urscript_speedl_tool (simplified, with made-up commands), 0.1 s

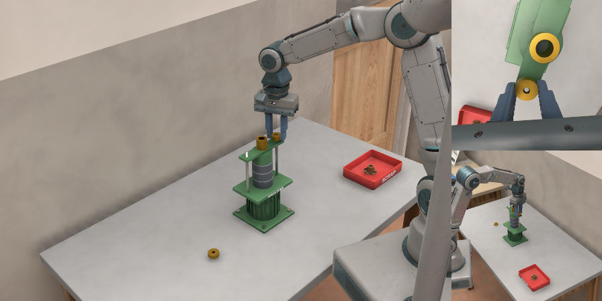R 101 695 1241, 0 100 -1, -91 0 42, 28. Camera 1719, -3 51 86, 100 6 0

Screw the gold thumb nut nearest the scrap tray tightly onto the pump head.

speedl(in_tool([0.000, 0.000, 0.000, -0.01, 0.00, 1.74]), a=5)
rq_move(255)
